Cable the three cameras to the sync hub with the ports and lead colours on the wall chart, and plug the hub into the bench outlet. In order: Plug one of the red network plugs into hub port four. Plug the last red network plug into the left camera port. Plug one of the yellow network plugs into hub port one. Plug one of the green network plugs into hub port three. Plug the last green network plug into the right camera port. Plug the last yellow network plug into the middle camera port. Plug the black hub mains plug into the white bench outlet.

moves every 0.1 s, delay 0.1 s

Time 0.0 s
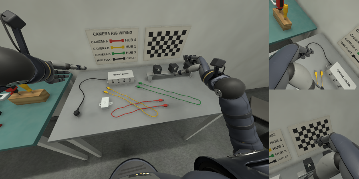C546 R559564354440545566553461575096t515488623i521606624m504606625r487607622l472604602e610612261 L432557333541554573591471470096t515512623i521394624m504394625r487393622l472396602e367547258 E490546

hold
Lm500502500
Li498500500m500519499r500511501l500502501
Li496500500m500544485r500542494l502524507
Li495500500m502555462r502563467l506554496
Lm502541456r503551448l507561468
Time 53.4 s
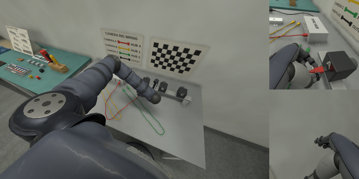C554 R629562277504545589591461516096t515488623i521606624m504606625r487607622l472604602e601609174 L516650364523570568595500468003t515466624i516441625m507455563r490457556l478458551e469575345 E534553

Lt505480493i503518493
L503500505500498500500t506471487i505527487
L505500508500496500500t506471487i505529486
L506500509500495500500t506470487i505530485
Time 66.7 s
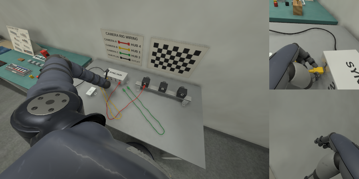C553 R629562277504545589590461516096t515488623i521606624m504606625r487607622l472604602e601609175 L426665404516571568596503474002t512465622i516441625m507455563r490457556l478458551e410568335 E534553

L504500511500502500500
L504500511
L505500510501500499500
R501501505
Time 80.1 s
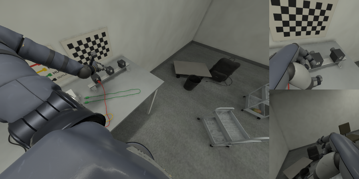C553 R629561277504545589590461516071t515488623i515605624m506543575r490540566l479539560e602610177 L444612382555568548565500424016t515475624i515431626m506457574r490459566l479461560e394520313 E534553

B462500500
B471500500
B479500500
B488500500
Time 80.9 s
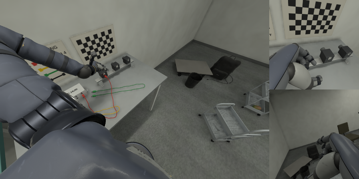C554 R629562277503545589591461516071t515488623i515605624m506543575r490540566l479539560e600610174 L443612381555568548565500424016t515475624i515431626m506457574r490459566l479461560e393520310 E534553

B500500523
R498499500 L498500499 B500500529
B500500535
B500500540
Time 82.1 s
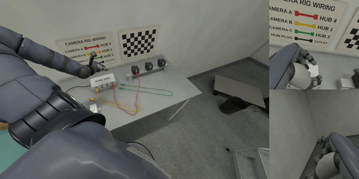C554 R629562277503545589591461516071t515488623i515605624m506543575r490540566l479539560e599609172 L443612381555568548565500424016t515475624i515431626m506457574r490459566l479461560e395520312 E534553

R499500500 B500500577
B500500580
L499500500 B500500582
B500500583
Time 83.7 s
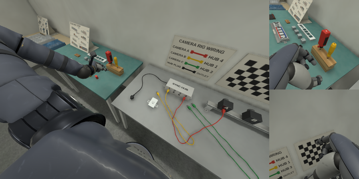C554 R629562277503545589591461516071t515488623i515605624m506543575r490540566l479539560e599610172 L443612381555568548565500424016t515475624i515431626m506457574r490459566l479461560e395520312 E534553

B500500564
B500500559
B500500555
L501499500 B500500550
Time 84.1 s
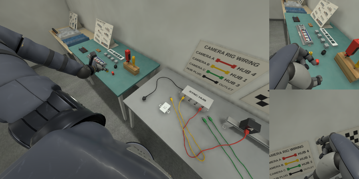C554 R629562277503545589591461516071t515488623i515605624m506543575r490540566l479539560e600610173 L443612381555568548565500424016t515475624i515431626m506457574r490459566l479461560e394520312 E534553

R501500499 B500500545
L501500500 B500500539
B500500534
R500500499 B500500529
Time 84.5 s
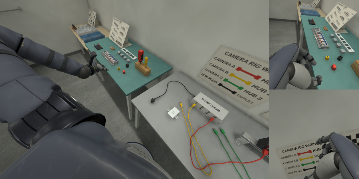C554 R629562277504545589591461516071t515488623i515605624m506543575r490540566l479539560e600610173 L443612382555568548565500424016t515475624i515431626m506457574r490459566l479461560e394520311 E534553

B500500523
B500500516
R501500499 L502500500 B500500510
hold
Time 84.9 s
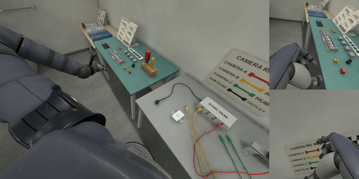C554 R629562277504545589590461516071t515488623i515605624m506543575r490540566l479539560e601610175 L443612382555568548565500424016t515475624i515431626m506457574r490459566l479461560e393520310 E534553

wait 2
B500500500
hold
E488500
E463500
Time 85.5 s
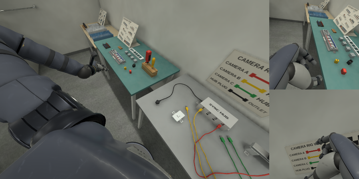C554 R629562277503545589591461516071t515488623i515605624m506543575r490540566l479539560e600609175 L444612382555568548565500424016t515475624i515431626m506457574r490459566l479461560e392520310 E534553

E430500
E398500
E374500
E361500
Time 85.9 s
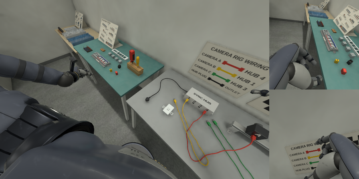C554 R614562307482545587584461538071t515488623i515605624m506543575r490540566l479539560e611609201 L409612364542568560582500442016t515475624i515431626m506457574r490459566l479461560e376520282 E520553

E361500
E373500
E398500
E432500
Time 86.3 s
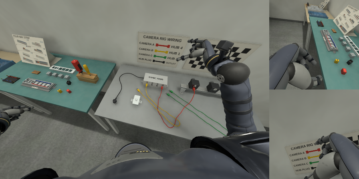C554 R551562359436545562548461578071t515488623i515605624m506543575r490540566l479539560e608609269 L349612291501568573600500498016t515475624i515431626m506457574r490459566l479461560e368520205 E486553

hold
hold
hold
hold
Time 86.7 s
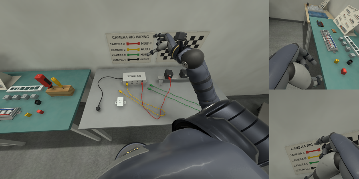C554 R520562368423545546529461587071t515488623i515605624m506543575r490540566l479539560e596609293 L339612255485568571598500521016t515475624i515431626m506457574r490459566l479461560e377520176 E473553

hold
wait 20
R503510500t500505502i500490502
R506521501499501500500t500512502i500483502
R509530502496502499500t500511501i500484501
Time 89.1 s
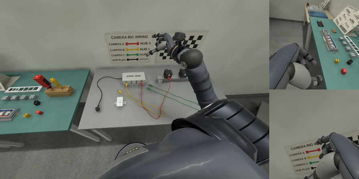C554 R520562368423545546529461587071t515488623i515605624m506543575r490540566l479539560e596611292 L339612255484568571598500522016t515475624i515431626m506457574r490459566l479461560e377520176 E473553

R511536502495503498500t500512500i500489500
R512543503493504498500t500509500i500489500
R513549503492504497500t500511500i500488500
R514550503491504497500t500511500i500489500e501506471
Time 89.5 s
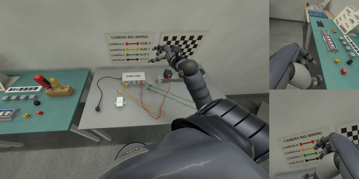C554 R524579369426550545532467589045t515504625i515584626m506543575r490540566l479539560e595616280 L339612255484568571598500522016t515475624i515431626m506457574r490459566l479461560e377520176 E473553

R515550503491505497500t500510500i500495500e501504474
R515550503491505497500t500509500i500494500
R514551504491504497500t500509500
R513551504491504497500t500503499i500493499m500500499l500500499
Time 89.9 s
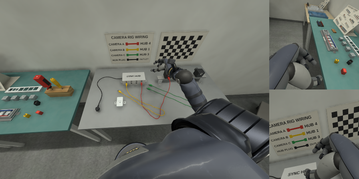C554 R531601370431559543536477590027t515516625i515574626m506543575r490540566l479539560e595619269 L339612255484568571598500522016t515475624i515431626m506457574r490459566l479461560e377520176 E473553

R513551504491505497500t501517496i502479495m500500497r500501498l501501498
R513551504492505497500t500503499i500497499m500501500r500501500l500500499
R512551503492505497500t501515497i502489497m500500499r500501499l500500499e495504492
R511551503491505497500t499494502i498512503m500500502r500500501l500500501e495504496
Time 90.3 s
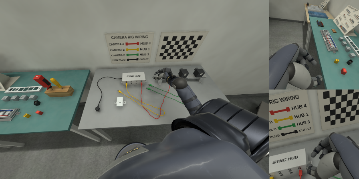C554 R537624372437567539541487590007t516529623i516559623m506543573r490540565l479539559e592621262 L339612255484568571598500522016t515475624i515431626m506457574r490459566l479461560e377520176 E473553

R511550504491505497500m500500501
R509547505492504497500i498510502
R506542505493503498500
R502535504496502499500
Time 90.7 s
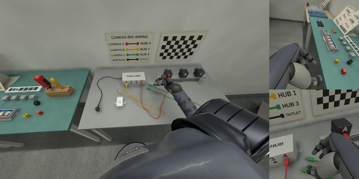C554 R541646373442574534547497588017t515524624i515569626m506544574r490540566l479539560e589623261 L339612255484568571598500522016t515475624i515431626m506457574r490459566l479461560e377520176 E473553

R500527503498502499500
R500515501
hold
hold
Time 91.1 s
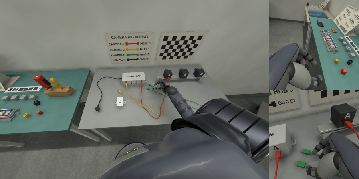C554 R542658374444576532549500587019t515523625i515570626m506544574r490540566l479539560e585626262 L339612255484568571598500522016t515475624i515431626m506457574r490459566l479461560e378520176 E473553

hold
hold
R494506503
R489513506500499500500t500503500i500498500
R487517507t501507499i501494499m500500499r500500499l500500499
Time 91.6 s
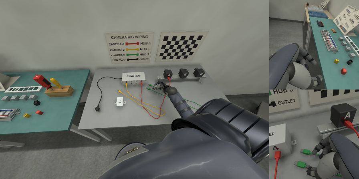C554 R542658375444576532549500587019t515523625i515570626m506544574r490540566l479539560e584626262 L339612255484568571598500522016t515475624i515431626m506457574r490459566l479461560e377520176 E473553

R487519507t500502500i500499500m501500500r500500501l501500500
R489518506m500500501r500500501
R492516504i500502500m500500501r500500501
R495513502
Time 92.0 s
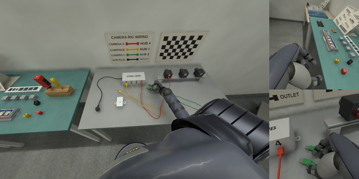C554 R536667378444576531548500587014t515526624i515568625m507543574r490540566l479539560e578629265 L339612255484568571598500522016t515475624i515431626m506457574r490459566l479461560e378520176 E473553

R497510502
R498506501
Ri499500500
hold
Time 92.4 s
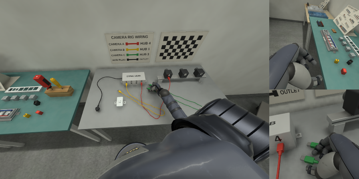C554 R534671379444577531549500587015t515525625i516568625m506544575r490540566l479539560e575630266 L339612255484568571598500522016t515475624i515431626m506457574r490459566l479461560e377520176 E473553

Rt500505500i499497500
Rt500506500i500496500
Ri500496500
Rt500505500i500495500
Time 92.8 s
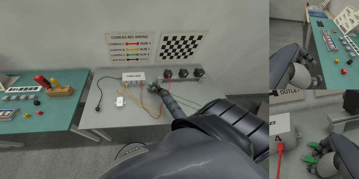C554 R534671379444576531549500587009t515530625i515565625m506543575r490540566l479539560e575630266 L339612255484568571598500522016t515475624i515431626m506457574r490459566l479461560e377520176 E473553

Rt500505500i500496500
Rt500505500i501495500
Rt500501500i500499500
Rt501506498i501493498m500500499r500500499l500500499
Rt501513495i502487495m500500497r500500497l500500497
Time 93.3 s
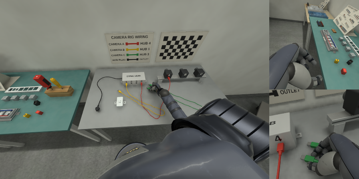C554 R534671379444576531549500587004t515534625i515562626m506543575r490540566l479539560e575630266 L339612255484568571598500522016t515475624i515431626m506457574r490459566l479461560e377520176 E473553

Rt502518494i503483494
Rm500500497r500500497l501500497
Rm500500497r500500497l501500497
Rm500500497r500500497
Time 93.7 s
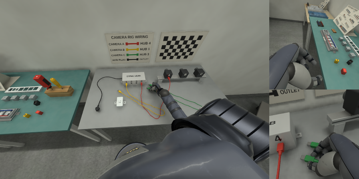C554 R534671379444577531549500587002t515535624i516561625m507544572r490540563l479539557e575630266 L339612255484568571598500522016t515475624i515431626m506457574r490459566l479461560e377520176 E473553

Rm500500497r500500497l500500498
Rm500500497r500500497l500500498
R500498500
R500491500m500500497r500501497l500501498
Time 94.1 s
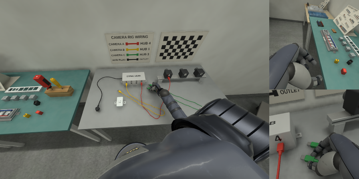C554 R534671379444577531549500587002t515535624i516561625m507544567r491540559l479539553e575630266 L339612255484568571598500522016t515475624i515431626m506457574r490459566l479461560e377520176 E473553

R499483499500501500500e502499500
R497478498500506499500m500500497e490504495
R494476496500511499500r499501499l500501499e475509492
R489476495500515500500e468510491
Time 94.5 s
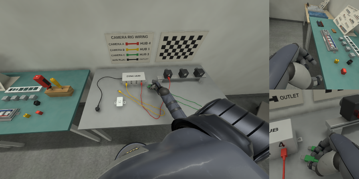C554 R533664378446577535554500584002t515535624i516561625m507544564r491541557l479540552e574630265 L339612255484568571598500522016t515475624i515431626m506457574r490459566l479461560e377520176 E473553

R485477493500517500500m500501499r499501499e467509494
R482479492500518499500e466508496
R480482491500518499500e465506499
R476486491500518500500e465504502
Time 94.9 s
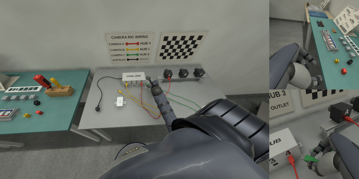C554 R528655376455577545571500570002t515535624i516561625m507545563r490542556l478541551e560634262 L339612255484568571598500522016t515475624i515431626m506457574r490459566l479461560e378520176 E473553

R473492491500519500500e465502504
R471498492500519499500e466501508
R470504494500518499500e469500511
R472511497500518500500e471498515
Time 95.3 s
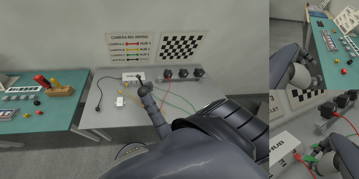C554 R516652372472577557589499545002t515535624i516561625m507545563r490542556l478541551e546635263 L339612255484568571598500522016t515475624i515431626m506457574r490459566l479461560e377520176 E473553

R474515500500518500500e473496519
R477518504500517500500e475495523
R481518507500517499500e477493527
R485517511499515500500e481491530
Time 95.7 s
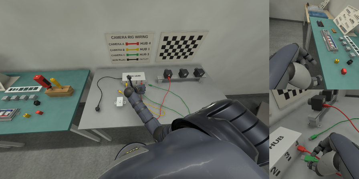C554 R506658373489577563598499520002t515535624i516561625m507545563r490542556l478541551e534634271 L339612255484568571598500522016t515475624i515431626m506457574r490459566l479461560e377520176 E473553

R489514514499512500500e486490531
R494510516499507500500e494492529
R498506515500503500500e500493524
R500503509e502496514
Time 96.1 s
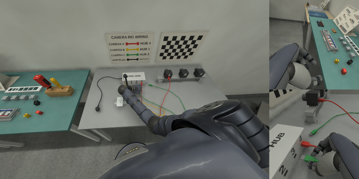C554 R503664379499577564600498504002t515535624i516561625m507545563r490542556l478541551e528630283 L339612255484568571598500522016t515475624i515431626m506457574r490459566l479461560e378520176 E473553

R500501503
R500500500
hold
hold
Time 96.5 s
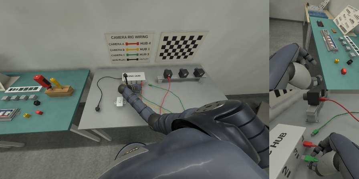C554 R502664380499577564600498504002t515535624i516561625m507545563r490542556l478541551e528629287 L339612255484568571598500522016t515475624i515431626m506457574r490459566l479461560e377520176 E473553

R500500503500502500500
R499500505500504500500e497495511
R499500506e500495512
R500500505e503497509
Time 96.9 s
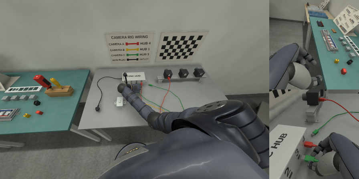C554 R502664382501577564600498501002t515535624i516561625m507545563r490542556l478541551e527628289 L339612255484568571598500522016t515475624i515431626m506457574r490459566l479461560e377520176 E473553

R500500504t503516494r500501500l500501500
R500500504
R500500505
R500500506
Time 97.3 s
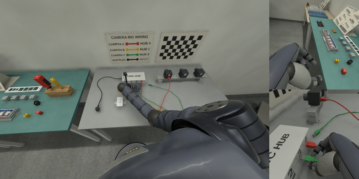C554 R502665384501577564600498501002t515536624i516561625m507545563r490542556l478542551e528627292 L339612255484568571598500522016t515475624i515431626m506457574r490459566l479461560e377520176 E473553

R500500505
hold
R500500503
hold
Rt505519493i503480492
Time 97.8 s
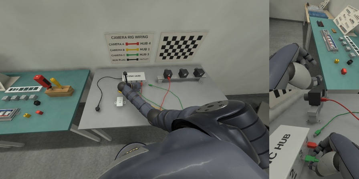C554 R502665385501577563600498501002t514536624i516561625m507545563r490543556l478542551e527627293 L339612255484568571598500522016t515475624i515431626m506457574r490459566l479461560e377520176 E473553

R499500506500502500500t506528487i505471486
R498500509500504500500t507529486i506470485
R498500510500504500500t506530486
R497500511501504500500
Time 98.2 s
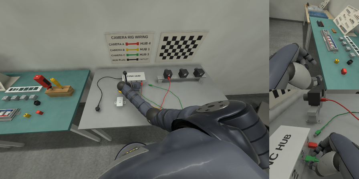C553 R502665386503577563600498497001t514537624i516561625m507545563r490543556l478542551e525626295 L339612255484568571598500522016t515475624i515431626m506457574r490459566l479461560e377520176 E473553

R497501512501504500500
R497501514e495491515
R498502514t506529486i506469485e500493514
R500502512e502495511
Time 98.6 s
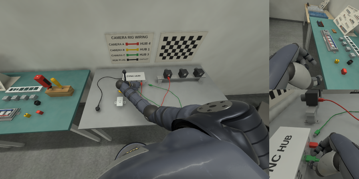C553 R501664388507577563600498492001t513537623i515562625m507545563r490543556l478542551e522623300 L339612255484568571598500522016t515475624i515431626m506457574r490459566l479461560e377520177 E473553

R501502511e503497507
R502501511501498500500
R501500511500499500500
R499500510
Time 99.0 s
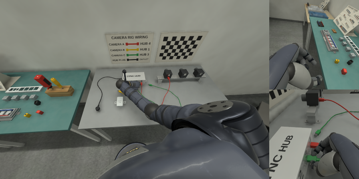C553 R501664389507577563600497492000t510539622i515563625m507545563r490543556l478542551e524622301 L339612255484568572598500522016t515475624i515431626m506457574r490459566l479461560e378520177 E473553

R499501510501500500500
hold
hold
hold
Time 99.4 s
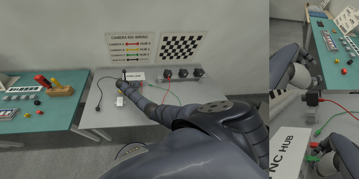C553 R501664389508578563600497491000t510539622i515563625m507545563r490543556l478542551e523622302 L339612255484568572598500522016t515475624i515431626m506457574r490459566l479461560e377520177 E473553

R500501505
R500501501500500500500
R500500499
R500500498
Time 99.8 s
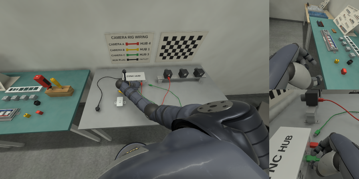C553 R501664388508578563600497491000t511539623i516562625m507545563r490543556l478542551e523622300 L339612255484568571598500522016t515475624i515431626m506457574r490459566l479461560e377520176 E473553

R500500498
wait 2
Rt505528487
Rt504521491i504475490
R500499500t501507498i501491498
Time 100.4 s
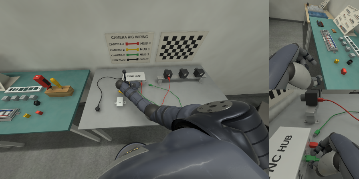C554 R501664387508578563600497491000t512538623i516562625m507545563r490543556l478542551e524623299 L339612255484568571598500522016t515475624i515431626m506457574r490459566l479461560e377520175 E473553

Rt500499500i500501500
R500500500t501498500i501502500
Rt501497500i501503500
Rt500496500i500503500
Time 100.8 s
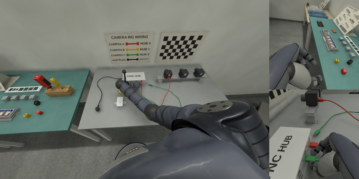C554 R501664387508578563600497491003t512536623i516565626m507545563r490543556l478542551e524623299 L339612255484568571598500522016t515475624i515431626m506457574r490459566l479461560e377520176 E473553

Rt502491501i500505500m500499505r500499502l501498502
R500500499t502492501i499502500m500498507r500498506l500499503
Rt502494501m500498508r500500505l501498505
R500498499t501495500i499501499m499500506r500499503l500499503
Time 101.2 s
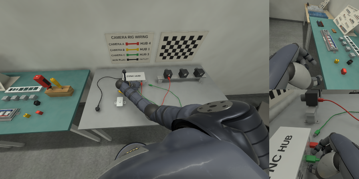C554 R501664387508578563600497491013t513529624i516569626m507544567r490541559l478541553e524623299 L339612255484568571598500522016t515475624i515431626m506457574r490459566l479461560e377520176 E473553

R501491494t501496500r500500502l501498503
R504485488500498500500i500501500r500500502l501499503
R511483488499493500500m500500501r500500502
R519485492499488499500m500500501r500500502l500500502
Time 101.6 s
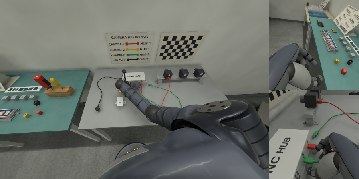C554 R502661384507578563600497492018t515524624i515570625m506543573r490541563l479539557e526625296 L339612255484568571598500522016t515475624i515431626m506457574r490459566l479461560e378520175 E473553

R524488496498484499500r500500502
R526491498498482499500r500500502l500500501
R527492499498482500500r500499501e550505491
R528493500498481500500
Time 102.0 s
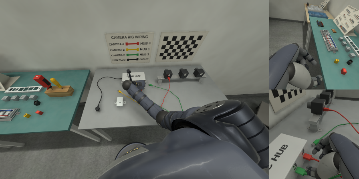C554 R511655382494579560599496515018t515523624i515570626m506543574r490541565l479539559e542630291 L339612255484568571598500521016t515475624i515431626m506457574r490459566l479461560e377520176 E473553

R528494501498481499500
R528495502498481499500
R528496503498481500500
R528497503498482500500
